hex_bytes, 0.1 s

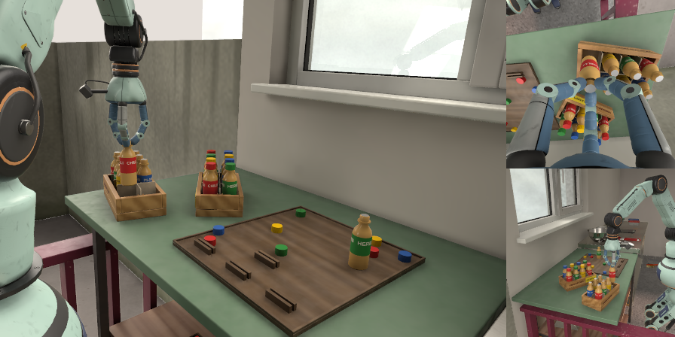R -294 186 908, 0 100 0, -9 0 100, 13, tips 0 -15 147, 13 7 147, -11 7 146. Base. Camera 382, 1 26 97, 100 -6 0

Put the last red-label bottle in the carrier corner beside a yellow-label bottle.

7FD8048157EA810800FFF800800800800800800800800800800800800
